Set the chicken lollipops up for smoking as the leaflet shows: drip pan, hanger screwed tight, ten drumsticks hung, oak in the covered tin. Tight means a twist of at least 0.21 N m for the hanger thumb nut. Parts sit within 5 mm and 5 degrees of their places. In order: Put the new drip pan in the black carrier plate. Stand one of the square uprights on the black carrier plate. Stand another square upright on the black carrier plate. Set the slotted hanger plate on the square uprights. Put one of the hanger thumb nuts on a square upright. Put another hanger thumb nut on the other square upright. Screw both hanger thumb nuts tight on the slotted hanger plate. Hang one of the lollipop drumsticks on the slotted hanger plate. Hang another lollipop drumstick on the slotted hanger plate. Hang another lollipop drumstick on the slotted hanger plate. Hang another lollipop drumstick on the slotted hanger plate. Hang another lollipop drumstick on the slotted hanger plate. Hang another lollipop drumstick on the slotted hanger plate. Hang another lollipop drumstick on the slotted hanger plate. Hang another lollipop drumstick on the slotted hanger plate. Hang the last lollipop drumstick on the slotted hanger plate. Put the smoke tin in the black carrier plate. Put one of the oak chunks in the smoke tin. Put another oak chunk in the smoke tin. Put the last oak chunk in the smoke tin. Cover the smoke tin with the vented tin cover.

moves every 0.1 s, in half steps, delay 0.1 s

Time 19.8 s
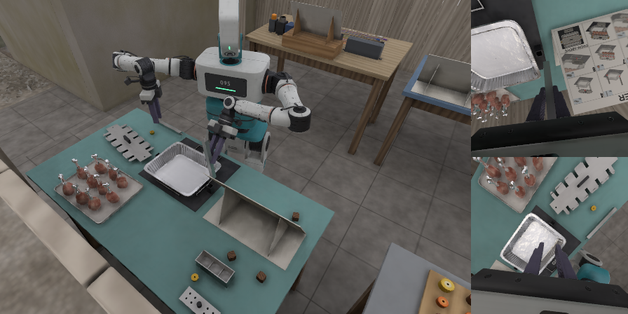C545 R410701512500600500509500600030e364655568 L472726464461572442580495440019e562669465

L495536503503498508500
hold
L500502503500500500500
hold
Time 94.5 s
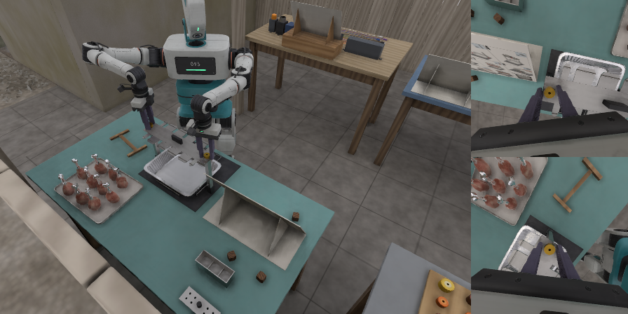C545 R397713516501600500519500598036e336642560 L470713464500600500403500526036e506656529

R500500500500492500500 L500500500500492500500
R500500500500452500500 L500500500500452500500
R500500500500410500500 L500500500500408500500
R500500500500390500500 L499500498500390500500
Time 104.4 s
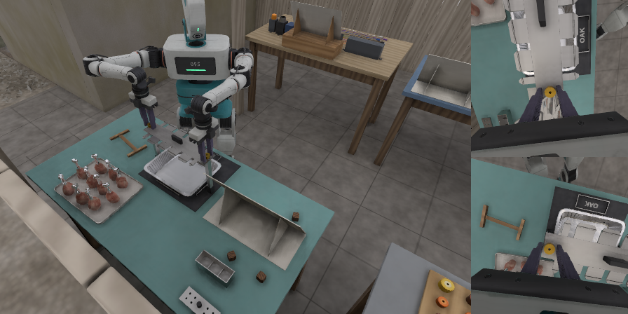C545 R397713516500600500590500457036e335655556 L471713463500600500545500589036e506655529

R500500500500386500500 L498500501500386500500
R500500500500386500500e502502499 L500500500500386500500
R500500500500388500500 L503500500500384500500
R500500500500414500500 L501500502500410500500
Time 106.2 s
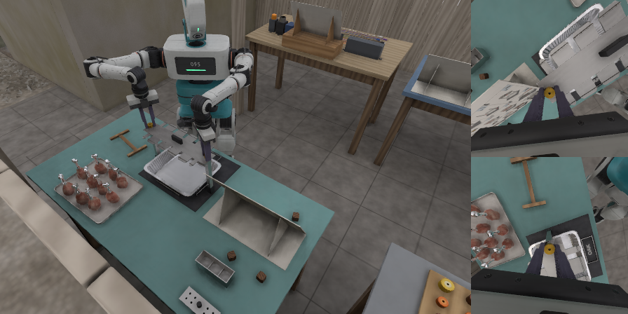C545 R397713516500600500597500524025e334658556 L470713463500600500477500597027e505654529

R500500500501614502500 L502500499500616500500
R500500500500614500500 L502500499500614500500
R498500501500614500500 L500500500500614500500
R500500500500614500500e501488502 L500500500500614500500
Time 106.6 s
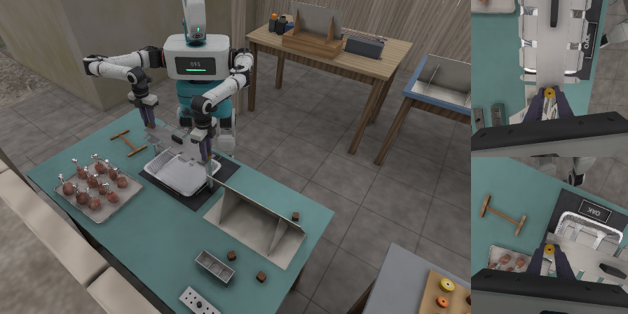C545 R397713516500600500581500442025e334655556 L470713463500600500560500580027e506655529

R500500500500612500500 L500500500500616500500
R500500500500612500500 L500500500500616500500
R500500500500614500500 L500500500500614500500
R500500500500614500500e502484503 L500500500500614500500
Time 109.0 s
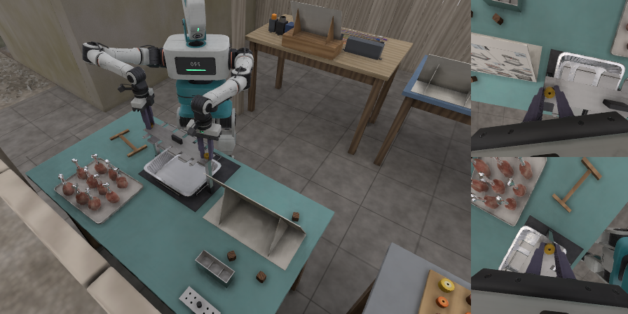C545 R397713516500600500520500598025e336642560 L471713463500600500404500527026e506657529

hold
hold
hold
hold
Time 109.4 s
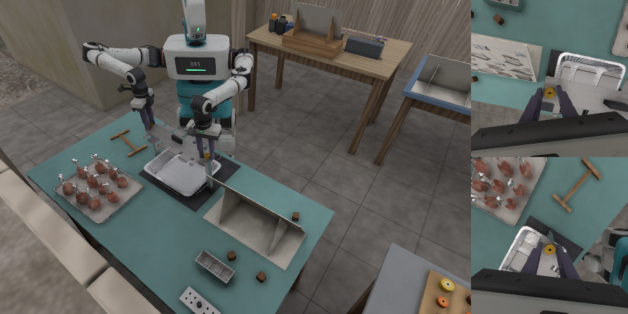C545 R397713516500600500520500598036e336642560 L471713463500600500404500527036e507657529

hold
R500500500500474500500 L500500500500474500500
R500500500500428500500 L500500500500428500500
R500500500500396500500 L499500498500396500500
R500502500500388500500 L500500500500386500500
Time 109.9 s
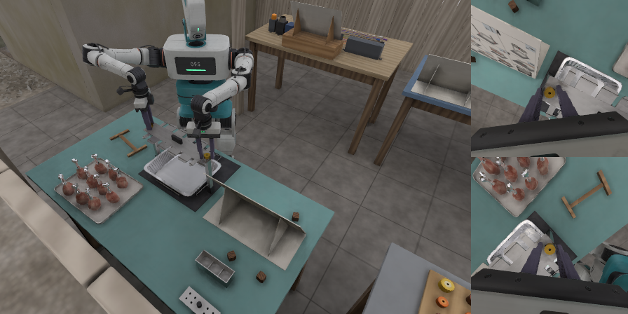C545 R397713516500600500473500596036e336644559 L471713463500600500402500480036e506656529

R500500500500388500500e498510497 L500500500500386500500
R500500500500386500500 L500500500498386501500
R500500500500386500500 L500500500498386501500
R500500500500388500500 L500500500500384500500
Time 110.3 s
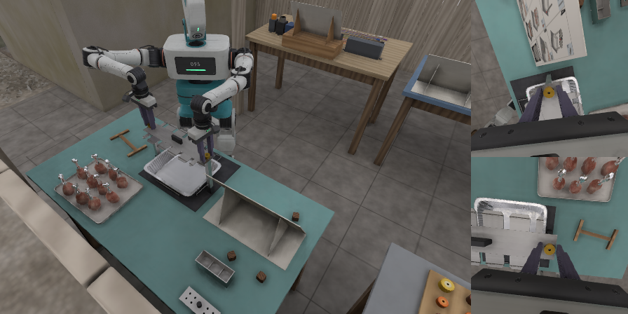C545 R397713516500600501414500552036e335646558 L470713463500600500443500418036e506656529

R500500500500388500500e497508500 L500500500500384500500
R500502500500386500500 L500500500500386500500
R500500500500386500500 L500500500500386500500
R500500500500386500500 L500500500500386500500
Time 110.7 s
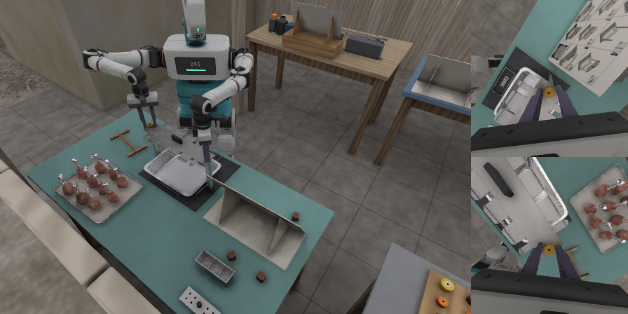C545 R397713516500600500405500469036e335649557 L471713463501600500527500404036e506656529

R500500500500386500500e497506500 L500500500498386501500
R500500500500388500500 L500500500498386501500
R500500500500388500500 L500500500500386500500
R500500500502386499500 L500500500500384500500
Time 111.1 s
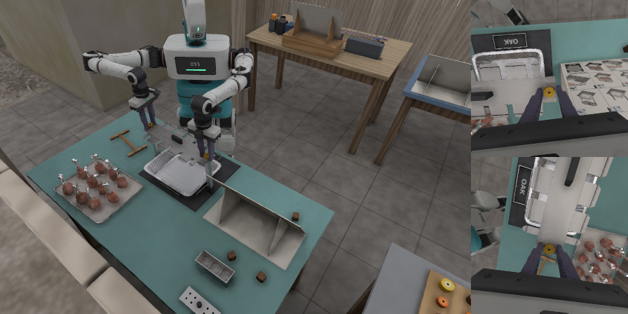C545 R397713516499600500472500404036e335652557 L471713463500600500595500468036e506656529

R500500500502386499500 L500500500500384500500
R500500500500386500500e499508498 L500500500500386500500
R500500500500386500500 L500500500500386500500
R500500500500388500500 L500500500500386500500
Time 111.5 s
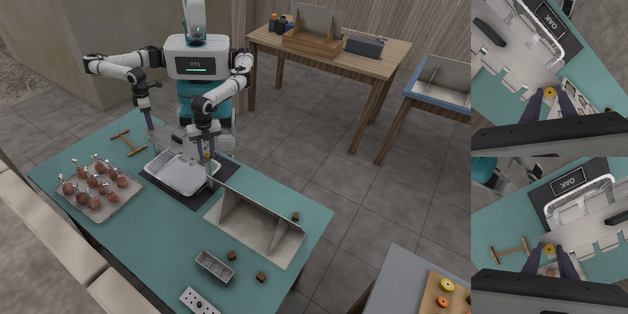C545 R397713516500600500556500417036e334655556 L470713463500600500585500553036e506655529

R500500500500388500500e499508498 L500500500500386500500
R500500500500386500500 L500500500500384500500
R500500500498386501500 L500500500500384500500
R500502500498388501500e502504499 L500500500500386500500
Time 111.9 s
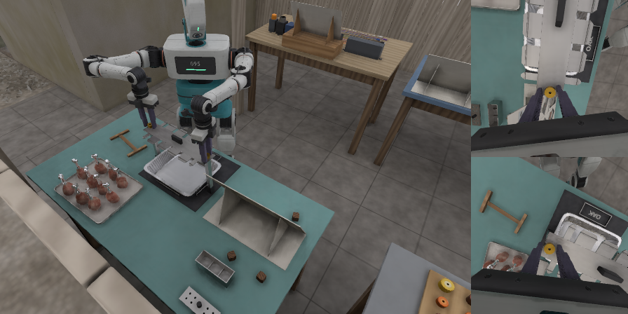C545 R397713516500600500597500478036e334656556 L470713463500600500524500597036e506655529

R500500500500388500500 L500500500500386500500
R500498500500386500500 L500500500500386500500
R500500500500412500500 L500500500500412500500
R500502500501458502500 L500500500500458500500
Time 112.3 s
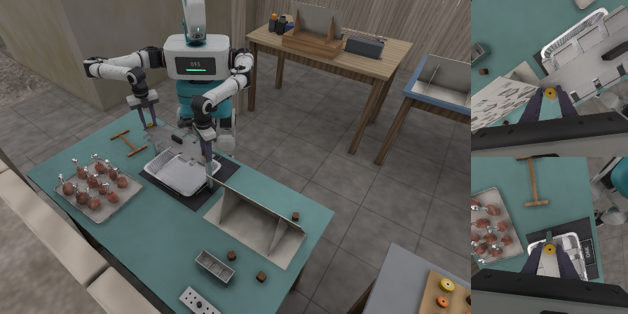C545 R397713516501600500582500557036e334658556 L470713463500600500444500583036e506655529

R500500500
hold
hold
R500500500500500500464 L498500501500500500464
hold
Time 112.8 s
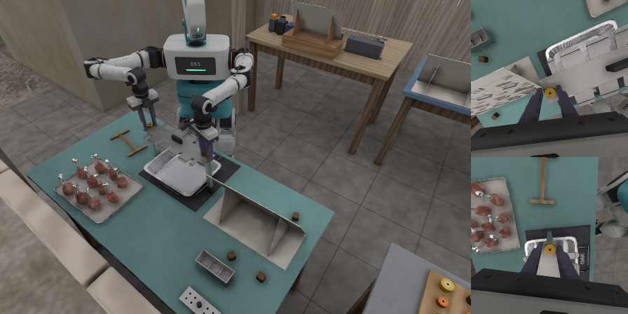C545 R397713516500600500576500565036e335659555 L470713463500600500435500576036e507655529

hold
hold
hold
hold
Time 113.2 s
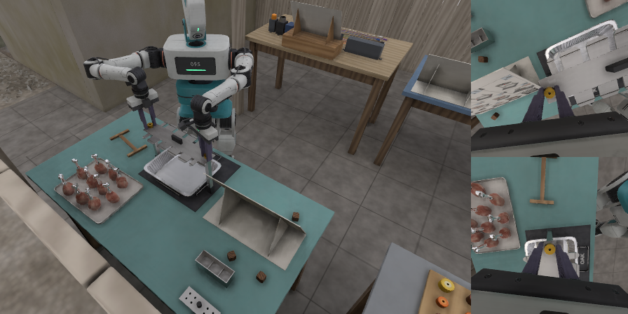C545 R397713516500600500575500566027e335659555 L470713463500600500435500576027e507655529

hold
hold
R500500500500526500500 L502500499500526500500
R500500500500572500500e498490504 L500500500500572500500
R500500500500604500500 L500500500500604500500
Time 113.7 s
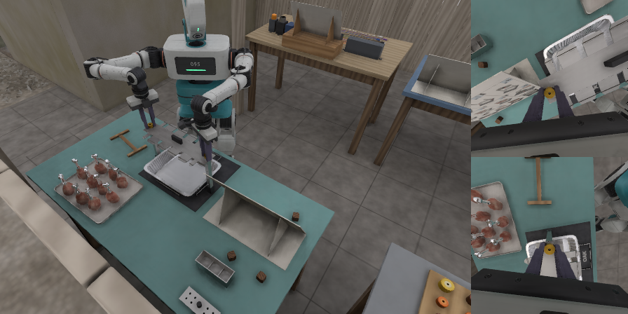C545 R397713516500600500590500544025e335658555 L470713463500600500457500590027e507655529

R500500500498612501500 L500500500502614499500
R500500500498612501500 L502500499502614499500
R499500498500614500500e498488504 L503500500500614500500
R499500498500614500500 L501500502500616500500
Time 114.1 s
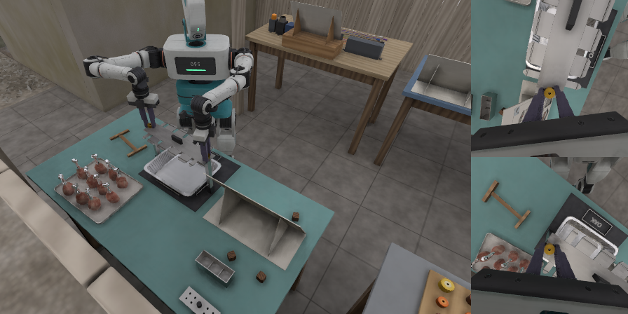C545 R397713516500600500592500461025e335656556 L470713463500600500541500591027e506655529

R500500500498614501500 L500500500500616500500
R500500500498614501500 L500500500499614498500
R499500498498612501500e501484504 L500500500499614498500
R499500498500612500500 L502500499500614500500
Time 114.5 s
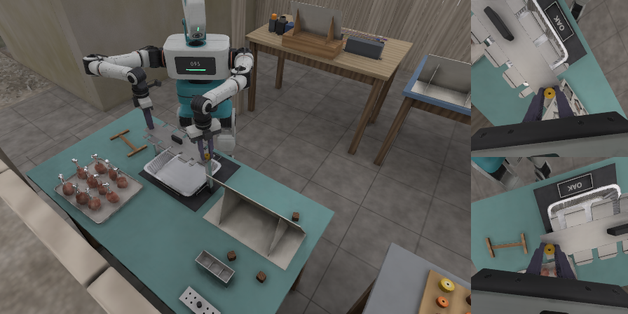C545 R397713516500600500530500405025e335653556 L470713464500600500596500527027e506656529

R500500500500614500500 L502500499500614500500
R500500500498614501500 L499500498500616500500
R500500500498614501500e501486504 L499500498500616500500
R500500500500614500500 L500500500499614498500
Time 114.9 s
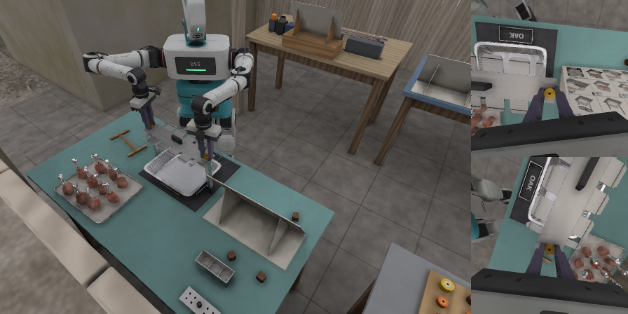C545 R397713516500600500457500410025e335652557 L471713463500600500588500453027e506656529

R500500500500612500500 L500500500499614498500
R500500500500612500500 L502500499500616500500
R500500500500614500500e502484503 L499500498500616500500
R500500500500614500500 L499500498500614500500
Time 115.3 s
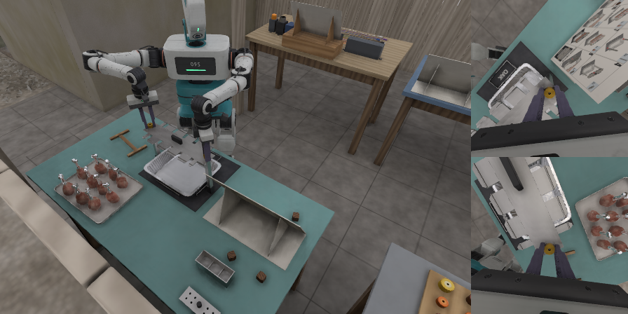C545 R397713516500600500401500485025e335649558 L471713463500600500509500400027e506657529

R500500500500614500500 L500500500500614500500
R500500500500614500500 L500500500499614498500
R500500500500612500500e505482504 L500500500498616501500
R500500500500612500500 L500500500500616500500
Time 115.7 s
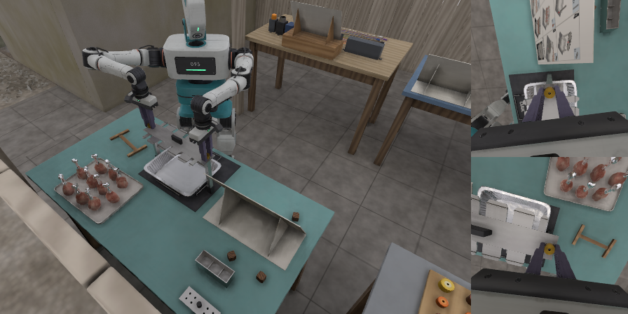C545 R397713516500600500418500557025e335647558 L471714463500600500438500421027e506657529

R500500500500614500500 L499500498500614500500
R500500500500614500500 L499500498500614500500
R500500500500614500500 L500500500500614500500
R500500500500588500500e502488503 L500500500500588500500
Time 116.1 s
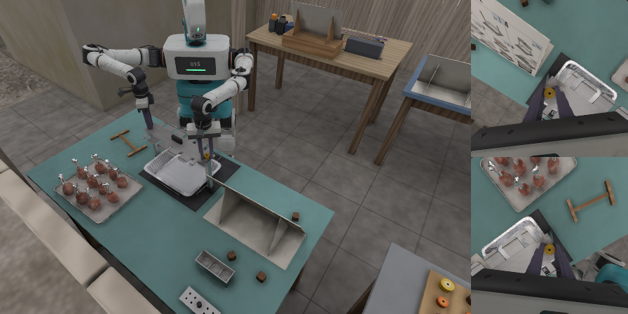C545 R397713516500600500490500600025e336644559 L470714463500600500400500497027e506657528

R500500500500542500500 L500500500500542500500
L500500500500512500500
hold
hold
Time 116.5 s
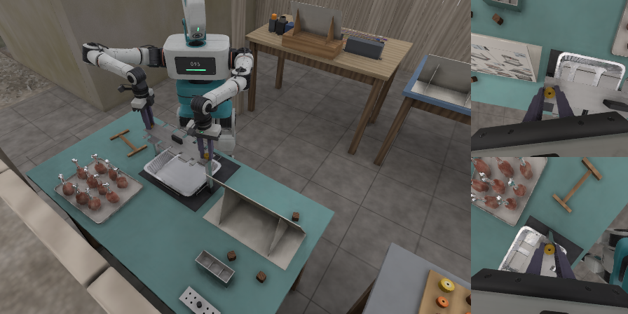C545 R397713516500600500519500598025e336642559 L470714463500600500404500527027e506657528

R500500500500500500511 L500500500500500500510
L500500500500500500509
hold
hold
hold
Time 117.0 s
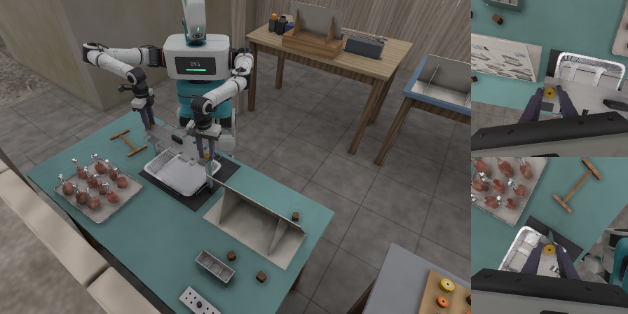C545 R397713516500600500520500598036e336642559 L470714463500600500404500527036e506657528

hold
R500500500500476500500 L500500500500474500500
R500500500500434500500 L500500500500428500500
R500500500500404500500 L500500500500398500500
R499500498500396500500e499508498 L500500500500390500500
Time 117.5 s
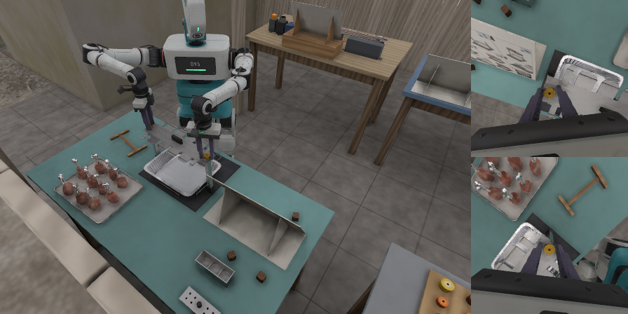C545 R397713516500600500496500600036e336644559 L470714463500600500400500502036e506657528

R499500498500396500500 L500500500500390500500
R502500499500394500500 L500500500500390500500
R500500500500394500500 L500500500500390500500
R500500500500396500500 L500500500500388500500
